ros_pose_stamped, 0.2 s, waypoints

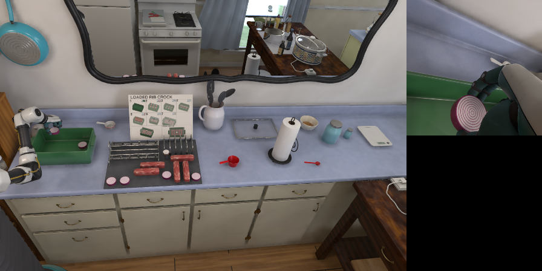R 575 -420 153, 0 1 -100, 69 -73 0, 47, tips 15 14 125, 24 76 126, 6 77 126, -10 43 56, -22 42 51. Base. Camera -928 -574 1312, 64 -38 -66, -45 -89 7
pose: {position: {x: 0.5745, y: -0.4196, z: 0.1530}, orientation: {x: -0.929, y: -0.369, z: -0.003, w: 0.001}}
gripper: {position: 0.0472}
thumb: {thumb_x: 0.0154, thumb_y: 0.0142, thumb_z: 0.1245}
index: {index_x: 0.0236, index_y: 0.0764, index_z: 0.1259}
middle: {middle_x: 0.0061, middle_y: 0.0765, middle_z: 0.1256}
ring: {ring_x: -0.0097, ring_y: 0.0431, ring_z: 0.0558}
little: {little_x: -0.0218, little_y: 0.0416, little_z: 0.0506}
base: {forward: 0.0000, left: 0.0000, turn_left: 0.000}

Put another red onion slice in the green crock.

pose: {position: {x: 0.5960, y: -0.3802, z: 0.1526}, orientation: {x: -0.967, y: -0.254, z: -0.001, w: -0.002}}
gripper: {position: 0.0329}
thumb: {thumb_x: 0.0155, thumb_y: 0.0328, thumb_z: 0.1215}
index: {index_x: 0.0224, index_y: 0.0683, index_z: 0.1247}
middle: {middle_x: 0.0061, middle_y: 0.0670, middle_z: 0.1233}
ring: {ring_x: -0.0098, ring_y: 0.0433, ring_z: 0.0557}
little: {little_x: -0.0207, little_y: 0.0398, little_z: 0.0524}
base: {forward: 0.0008, left: 0.0006, turn_left: 0.000}
